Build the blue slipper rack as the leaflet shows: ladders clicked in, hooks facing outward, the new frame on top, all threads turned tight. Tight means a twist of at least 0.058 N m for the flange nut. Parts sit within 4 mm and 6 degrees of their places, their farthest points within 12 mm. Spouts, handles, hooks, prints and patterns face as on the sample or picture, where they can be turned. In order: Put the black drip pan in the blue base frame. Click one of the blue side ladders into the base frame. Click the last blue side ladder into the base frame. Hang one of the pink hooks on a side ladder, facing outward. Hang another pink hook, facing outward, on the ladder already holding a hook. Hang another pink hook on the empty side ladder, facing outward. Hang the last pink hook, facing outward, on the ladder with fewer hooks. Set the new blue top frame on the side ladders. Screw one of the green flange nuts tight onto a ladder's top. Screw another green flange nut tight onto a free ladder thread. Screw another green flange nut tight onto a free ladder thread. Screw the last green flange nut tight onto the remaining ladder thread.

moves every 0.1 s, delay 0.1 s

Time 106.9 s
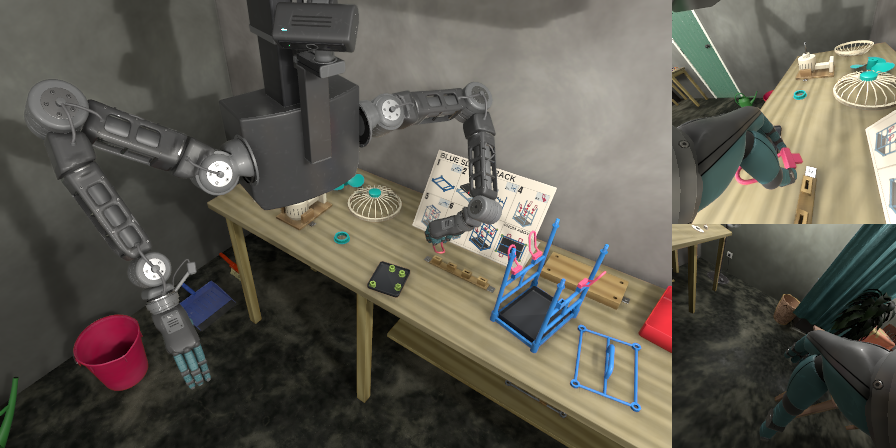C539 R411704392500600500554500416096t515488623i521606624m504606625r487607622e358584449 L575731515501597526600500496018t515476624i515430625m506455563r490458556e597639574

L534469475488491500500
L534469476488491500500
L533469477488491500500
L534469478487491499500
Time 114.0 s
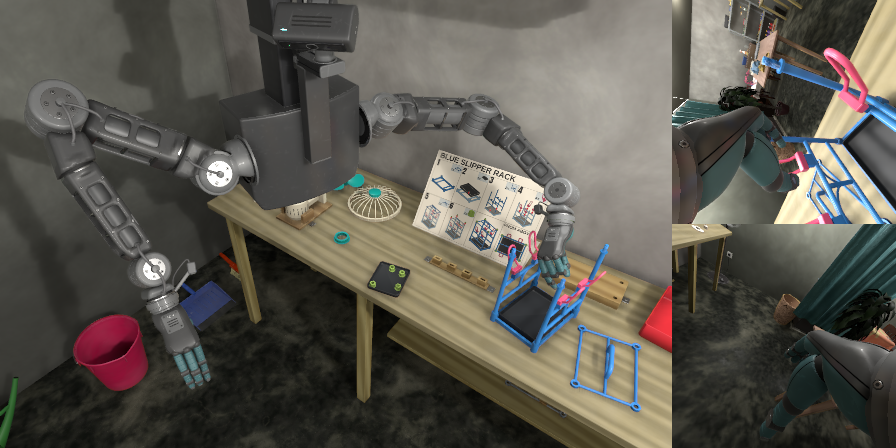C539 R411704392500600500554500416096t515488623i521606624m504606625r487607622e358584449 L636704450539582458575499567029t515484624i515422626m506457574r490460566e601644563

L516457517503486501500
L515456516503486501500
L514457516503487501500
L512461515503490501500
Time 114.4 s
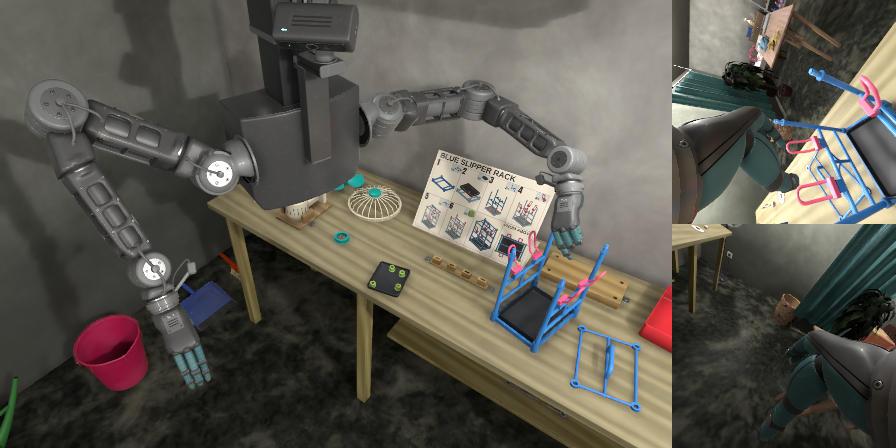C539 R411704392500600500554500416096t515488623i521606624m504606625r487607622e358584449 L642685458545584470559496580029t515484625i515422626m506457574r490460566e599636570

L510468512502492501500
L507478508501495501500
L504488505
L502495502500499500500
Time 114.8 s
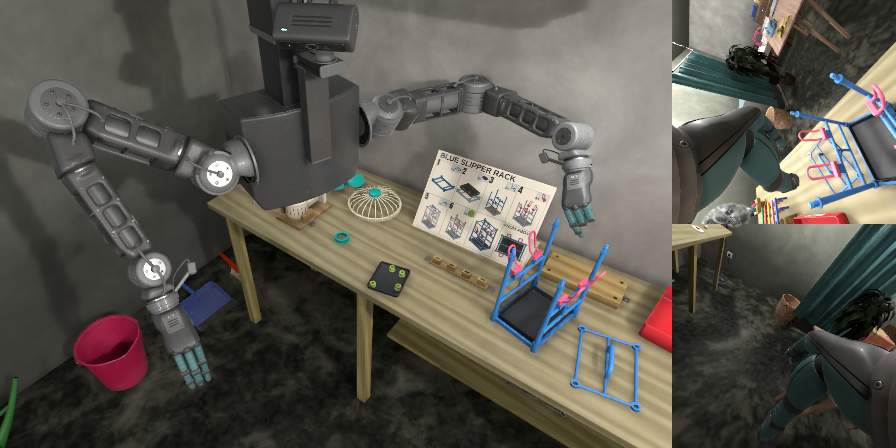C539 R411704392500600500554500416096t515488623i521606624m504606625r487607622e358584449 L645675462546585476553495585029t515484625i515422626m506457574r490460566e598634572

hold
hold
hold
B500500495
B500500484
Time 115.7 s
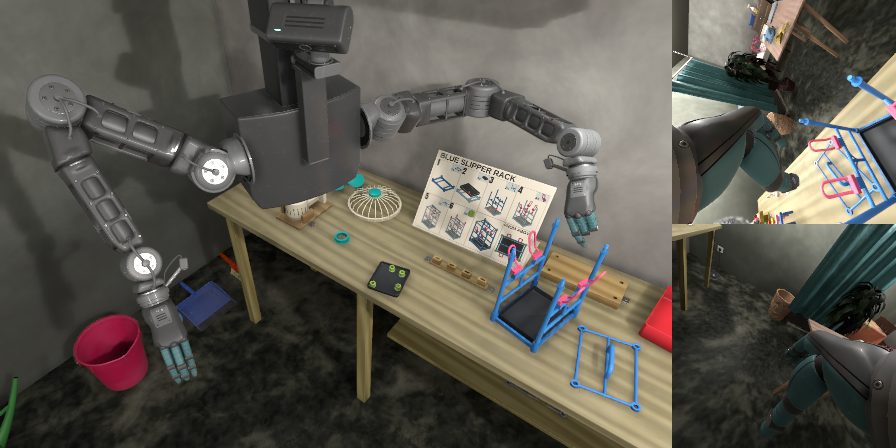C539 R399704398500600500545500411096t515488623i521606624m504606625r487607622e351584463 L640674445544585472561495579029t515484625i515422626m506457574r490460566e604634556

B500500431
B500500427
B500500425
B500500425
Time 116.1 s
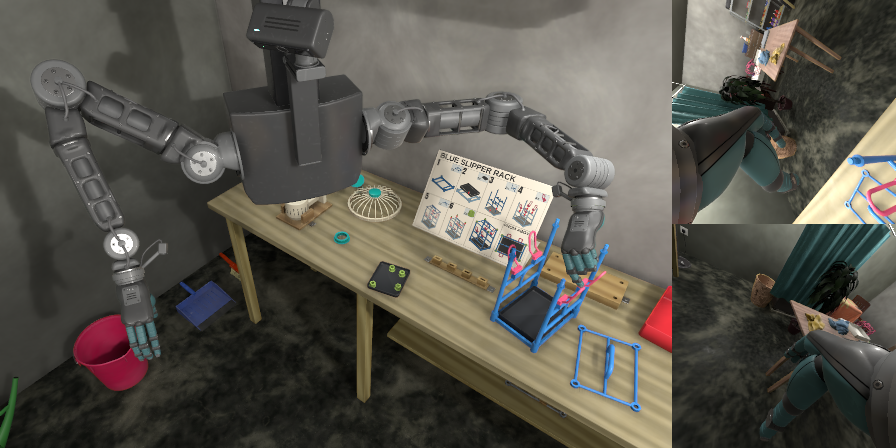C539 R377704415500600500526500403096t515488623i521606624m504606625r487607622e343584489 L621674410537585463576495565029t515484625i515422626m506457574r490460566e610634525

B500500427
B500500432
B500500439
B500500448
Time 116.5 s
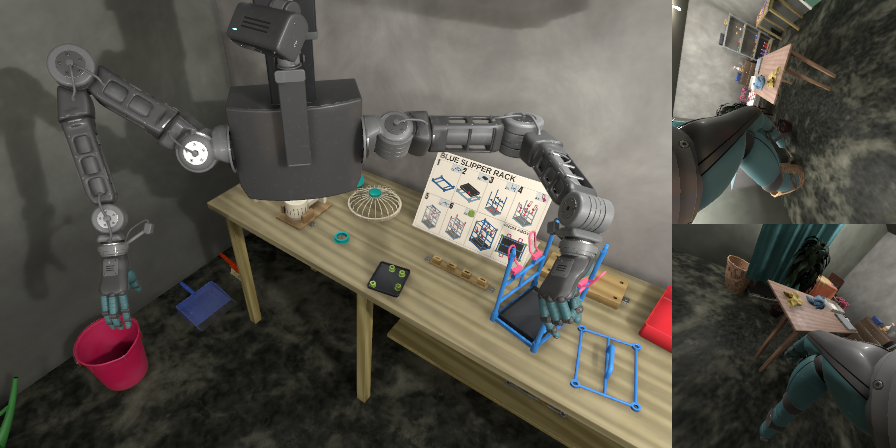C539 R358704436500600500504500400096t515488623i521606624m504606625r487607622e341584515 L596674379528585456588495547029t515484625i515422626m506457574r490460566e610634495

B500500459
L500500500500500500500 B500500471
B500500484
hold
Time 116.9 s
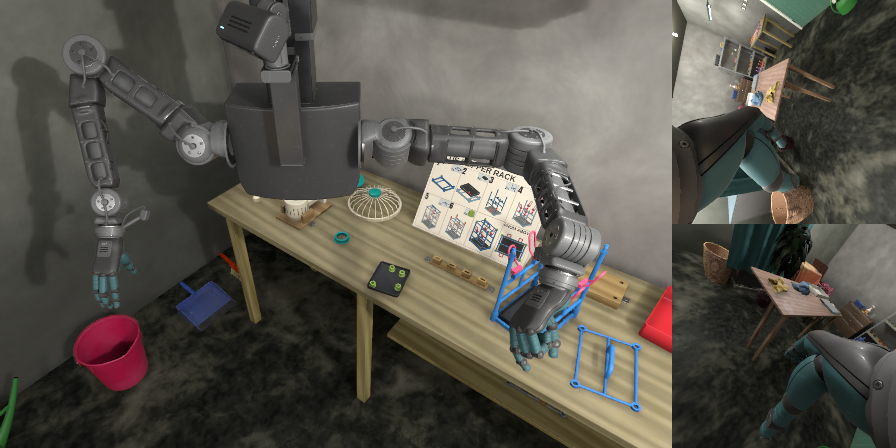C539 R350704449500600500493500400096t515488623i521606624m504606625r487607622e342584527 L580675365523585453593495537029t515484625i515422626m506457574r490460566e607634481

hold
hold
hold
hold
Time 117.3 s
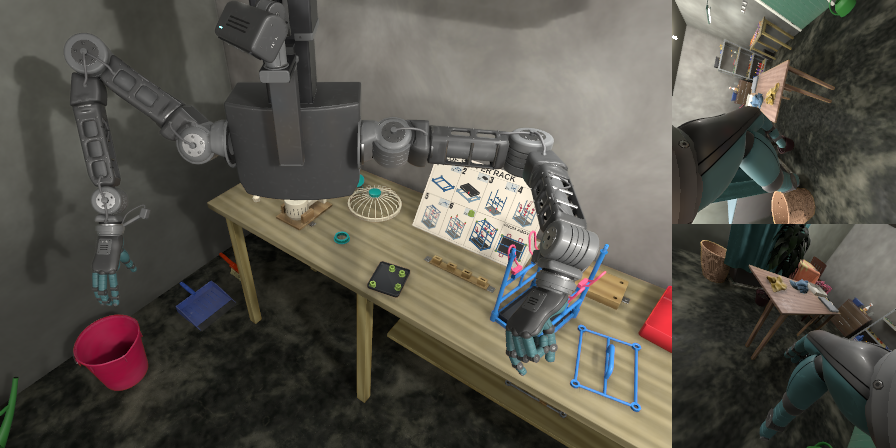C539 R350704449500600500493500400096t515488623i521606624m504606625r487607622e342584527 L580674365523585453593495537029t515484625i515422626m506457574r490460566e607634482

R500502500 L500502500
R500508500e500508500 L500508500e500508500
R500516500e501516500 L500516500e500517500
R500521500e501521500 L500521500e500522500
R500520500e501520501 L500520500e500521500
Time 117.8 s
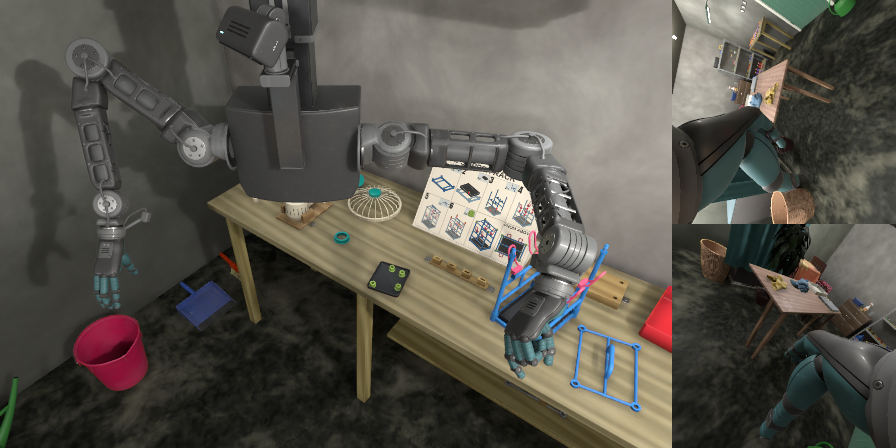C539 R350709449500600500493500400096t515488623i521606624m504606625r487607622e342590527 L580680365523585453593495537029t515484625i515422626m506457574r490460566e607640481

R500515500e501516501 L500515500e500517500
R500507500e501507500 L500507500
hold
hold
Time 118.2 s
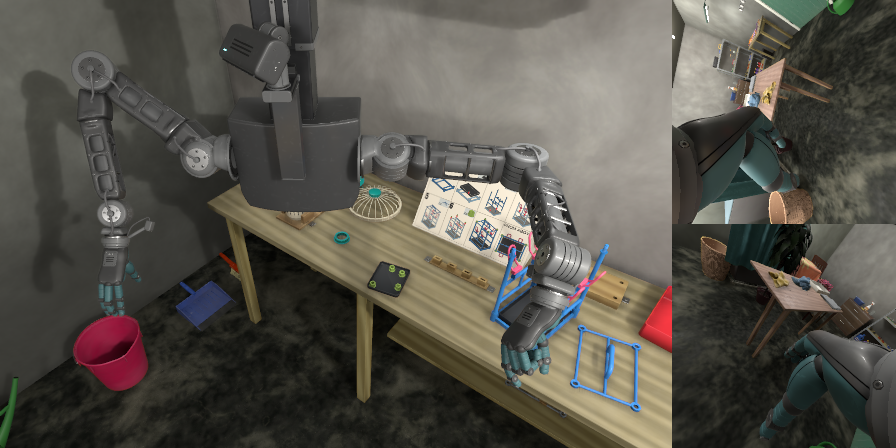C539 R350714449500600500493500400096t515488623i521606624m504606625r487607622e342594527 L580685365523585453593495537029t515484625i515422626m506457574r490460566e607644481

hold
hold
Lt500501500i500499500m500500501
Lt500507501i501492501m499499512
Lt500517501i504482501m498487534
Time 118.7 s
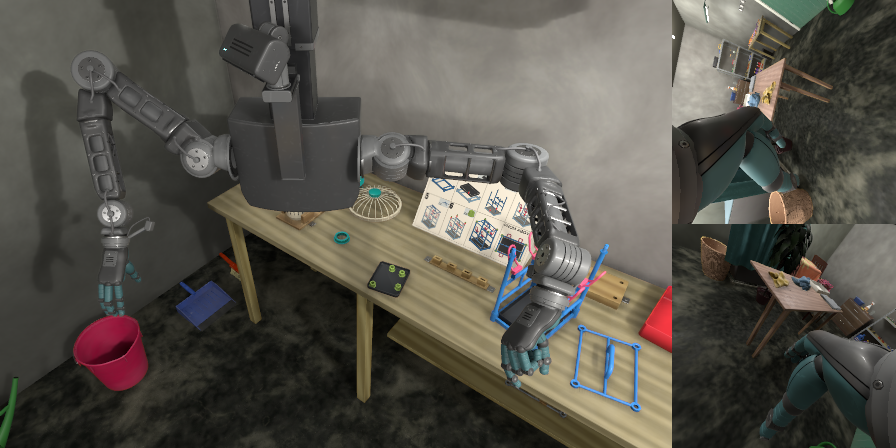C539 R350714449500600500493500400096t515488623i521606624m504606625r487607622e342594527 L580685365523585453593495537032t515485625i516420626m506457577r490460566e607644481

Lt500524499i505477499m499456547
Lt500521497i506481497m501442536
Li505490498m502458515
Lm501476501
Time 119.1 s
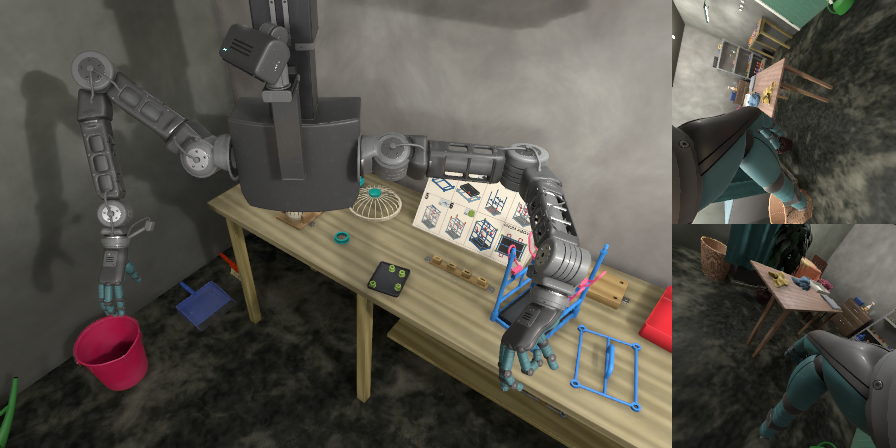C539 R350714449500600500493500400096t515488623i521606624m504606625r487607622e342594527 L580685365523585453593495537096t515510623i522395624m506403626r490460566e607644481

Lt500502500
Lm500494500
hold
hold
L503502502500498500500t500483502i500512501m500512500
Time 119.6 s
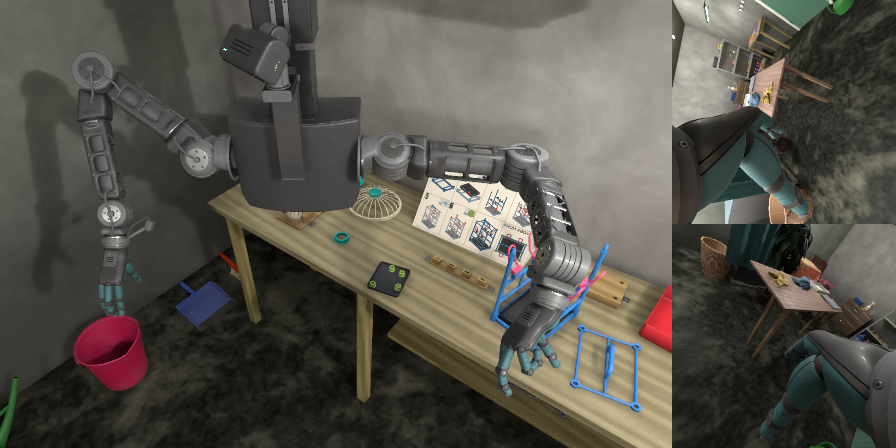C539 R350714449500600500493500400096t515488623i521606624m504606625r487607622e342594527 L580685365523585453593495537096t515512623i524394624m506393625r490460566e607644481

L508504504501496500500
L514508508502494500500i500512500m500511500
L519511510503491499500t500492500i500510500m500512500
L524514512503487499500t500491499i500512500m500512500
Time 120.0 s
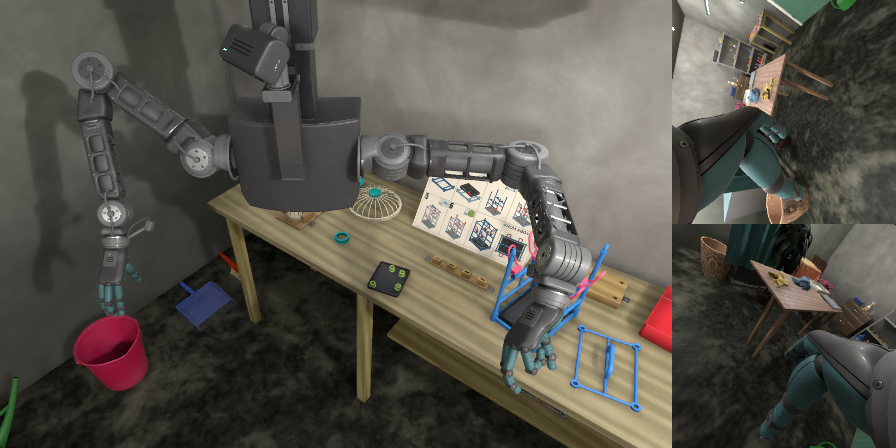C539 R350714449500600500493500400096t515488623i521606624m504606625r487607622e342594527 L584687368526586457590494543073t515496625i524409625m506407626r490460566e608642485

L527515514504484500500t500489500i500511500m500512500
L527515515505483500500t500490500i500511500m500512500
L526515513504482500500t500490500i500512500m500512500
L525515512504482501500t500491500i500507500m500511500
